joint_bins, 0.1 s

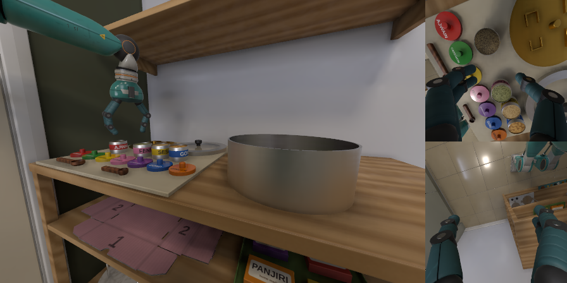R joints 128 128 -57 135 133 -111 -44, 247 -363 221, 0 1 -100, 0 100 1, 126, tips 0 -75 146, 12 74 147, -12 74 147. L joints 95 120 -70 106 -79 84 2, 401 547 92, 2 14 -99, 99 -16 0, 68, tips 0 43 145, 12 -42 146, -12 -42 146. Torso joints 360. Base. Head 34 9. Camera 168 52 121, 82 56 -15, 57 -83 0

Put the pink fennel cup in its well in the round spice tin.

128 128 128 128 128 128 128 255 128 128 128 128 128 128 128 128 128 128 126 130 133 127 129 135 138 128 128 128 128 128 128 128 128 128 128 128 128 128 128 128
